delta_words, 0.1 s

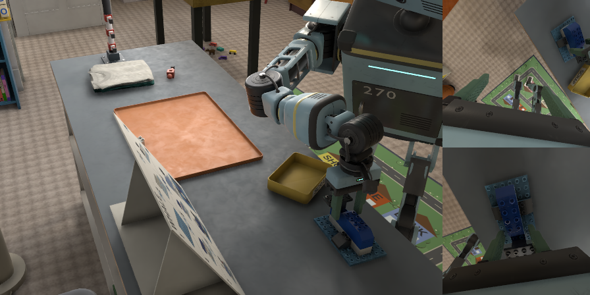R 290 717 829, 1 100 -1, -94 0 -34, 49. L 543 545 837, 0 100 0, -89 0 46, 110. Base. Camera 780, 0 55 84, 100 0 0

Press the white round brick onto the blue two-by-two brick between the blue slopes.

R left 13 up 46 away 10 cw 2 close 2 L right 0 B500500500
